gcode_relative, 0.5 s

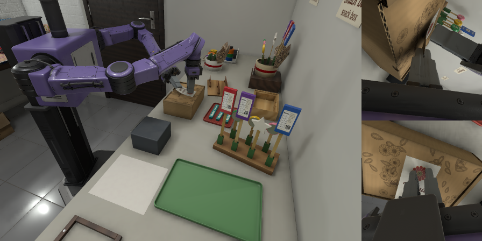R 599 4 97, -3 1 -100, 20 -98 -2, 14. L 542 32 96, 52 -78 -35, 40 -14 91, 0. Base. Camera 581 -822 523, -2 80 -60, 100 4 2

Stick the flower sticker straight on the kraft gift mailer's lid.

T1 G91 G1 X-0.7 Y0.5 Z-4.9 A-1.5 B-4.1 C0.1 S13.6
T2 G91 G1 X0.3 Y-0.5 Z4.5 A0.0 B0.0 C0.0 S11.3
